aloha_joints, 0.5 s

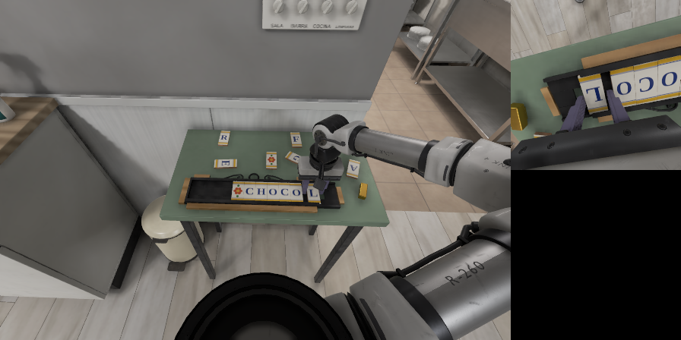R joints 70 107 -108 115 -82 67 37, 665 -131 19, 0 0 -100, -5 100 0, 40. Torso joints 607. Camera 247 7 594, 64 5 -77, 8 -100 0
[1.230, 1.863, -1.891, 2.004, -1.423, 1.170, 0.646, 0.36, 0.607]

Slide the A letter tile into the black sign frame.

[1.244, 1.889, -1.856, 2.004, -1.385, 1.191, 0.637, 0.42, 0.607]
